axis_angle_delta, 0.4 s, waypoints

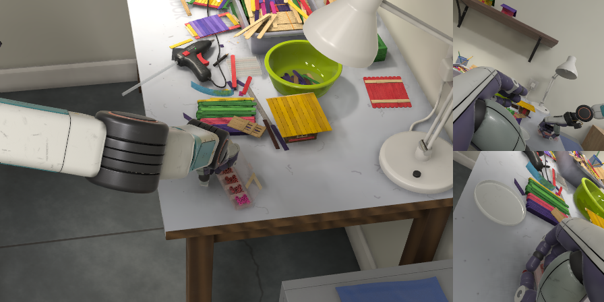R 572 -362 9, 0 0 -100, 93 36 0, 0, tips 18 38 105, 20 52 102, 7 33 80, -8 29 72, -17 30 63. L 393 64 221, -12 -96 -25, -92 20 -33, 93, tips 15 10 122, 21 -103 119, 4 -105 123, -13 -106 119, -28 -102 98. Camera -284 -943 1097, 60 38 -70, 57 -82 4

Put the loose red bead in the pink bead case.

right position: 0.0 -0.1 1.4; rotation: -0.01 -0.01 -1.00 6.2; thumb: 0.1 0.4 -0.3; index: 0.1 -0.3 -0.2; middle: 0.0 -0.1 -0.6; ring: 0.0 -0.1 -0.5; little: 0.1 0.0 -0.2
left position: 0.0 0.0 0.0
